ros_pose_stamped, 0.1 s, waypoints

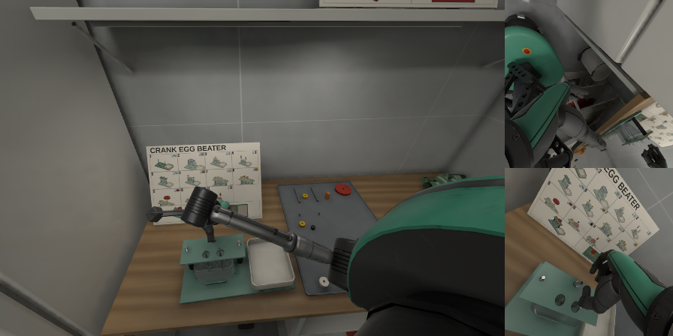R 441 -160 1010, -7 -3 -100, 87 -49 -5, 16, tips 17 26 106, 17 69 108, 6 43 74, -10 40 65, -22 39 59. L 275 231 834, 37 -91 18, -12 15 98, 96, tips 15 12 123, 21 -106 124, 4 -106 125, -13 -107 122, -28 -104 102. Base. Head -34 36. Camera 74 -49 1502, 67 -45 -59, -56 -83 0
right_pose: {position: {x: 0.4410, y: -0.1600, z: 1.0096}, orientation: {x: -0.862, y: -0.506, z: 0.038, w: 0.004}}
right_gripper: {position: 0.0156}
right_thumb: {thumb_x: 0.0173, thumb_y: 0.0256, thumb_z: 0.1063}
right_index: {index_x: 0.0170, index_y: 0.0690, index_z: 0.1076}
right_middle: {middle_x: 0.0064, middle_y: 0.0434, middle_z: 0.0739}
right_ring: {ring_x: -0.0099, ring_y: 0.0401, ring_z: 0.0654}
right_little: {little_x: -0.0219, little_y: 0.0394, little_z: 0.0587}
left_pose: {position: {x: 0.2752, y: 0.2309, z: 0.8344}, orientation: {x: 0.630, y: 0.106, z: 0.167, w: 0.751}}
left_gripper: {position: 0.0960}
left_thumb: {thumb_x: 0.0151, thumb_y: 0.0120, thumb_z: 0.1231}
left_index: {index_x: 0.0211, index_y: -0.1057, index_z: 0.1242}
left_middle: {middle_x: 0.0040, middle_y: -0.1062, middle_z: 0.1253}
left_ring: {ring_x: -0.0125, ring_y: -0.1069, ring_z: 0.1215}
left_little: {little_x: -0.0281, little_y: -0.1044, little_z: 0.1022}
base: {forward: 0.0000, left: 0.0000, turn_left: 0.000}
head: {pan: -0.592, tilt: 0.630}

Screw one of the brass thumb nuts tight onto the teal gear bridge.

right_pose: {position: {x: 0.4414, y: -0.1601, z: 1.0317}, orientation: {x: -0.862, y: -0.506, z: 0.040, w: 0.009}}
right_gripper: {position: 0.0162}
right_thumb: {thumb_x: 0.0173, thumb_y: 0.0255, thumb_z: 0.1063}
right_index: {index_x: 0.0178, index_y: 0.0693, index_z: 0.1080}
right_middle: {middle_x: 0.0064, middle_y: 0.0434, middle_z: 0.0738}
right_ring: {ring_x: -0.0100, ring_y: 0.0402, ring_z: 0.0655}
right_little: {little_x: -0.0217, little_y: 0.0394, little_z: 0.0590}
left_pose: {position: {x: 0.2745, y: 0.2307, z: 0.8340}, orientation: {x: 0.627, y: 0.101, z: 0.167, w: 0.754}}
head: {pan: -0.589, tilt: 0.623}
